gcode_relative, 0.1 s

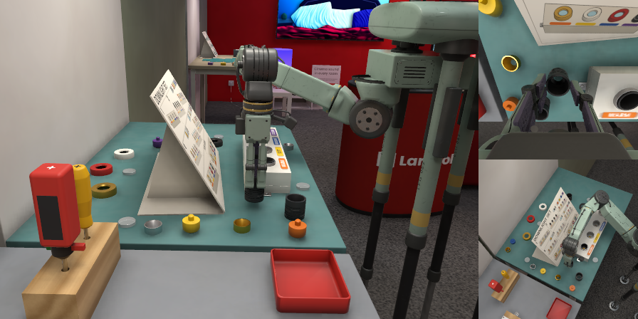R 561 253 78, 0 0 -100, 0 -100 0, 43. Base. Camera 607 1075 413, -1 -94 -34, -100 0 3

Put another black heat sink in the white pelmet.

G91 G1 X-1.9 Y-10.2 Z15.0 A0.0 B0.0 C0.0 S37.5
